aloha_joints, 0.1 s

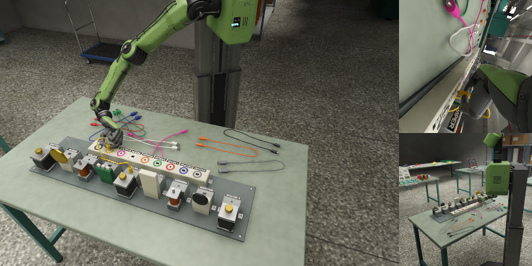R joints -28 53 36 67 -30, 260 -628 64, 81 -44 -37, 46 89 -6, 2, tips 18 33 107, 18 54 110, 7 45 63, -10 43 56. Torso joints 806. Base. Camera 1089 -477 796, -72 22 -66, 30 95 -1
[-0.482, 0.924, 0.630, 1.168, -0.530, 0.02, 0.018, 0.033, 0.107, 0.018, 0.054, 0.110, 0.007, 0.045, 0.063, -0.010, 0.043, 0.056, 0.806, 0.000, 0.000, 0.000]

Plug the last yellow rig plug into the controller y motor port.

[-0.474, 0.917, 0.617, 1.169, -0.532, 0.00, 0.020, 0.048, 0.097, 0.023, 0.035, 0.096, 0.007, 0.045, 0.064, -0.010, 0.042, 0.056, 0.806, 0.000, 0.000, 0.000]
